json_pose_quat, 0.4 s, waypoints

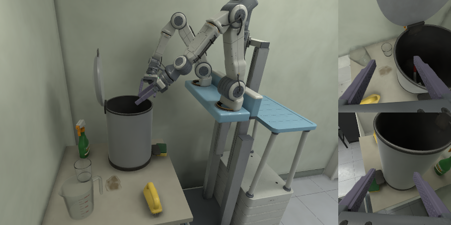R 654 -99 336, 29 73 -62, 92 -39 -3, 80. L 733 181 429, 72 -18 -66, -24 -97 0, 80. Camera 839 1065 792, -25 -87 -43, -97 24 6
{"right": {"position": [0.654, -0.099, 0.336], "rotation": [0.253, -0.753, -0.493, -0.355], "gripper": 0.080}, "left": {"position": [0.733, 0.181, 0.429], "rotation": [0.051, 0.905, -0.112, 0.407], "gripper": 0.080}}

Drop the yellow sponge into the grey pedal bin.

{"right": {"position": [0.601, -0.091, 0.211], "rotation": [0.268, -0.733, -0.528, -0.333]}, "left": {"position": [0.725, 0.212, 0.440], "rotation": [0.038, 0.906, -0.081, 0.414]}}
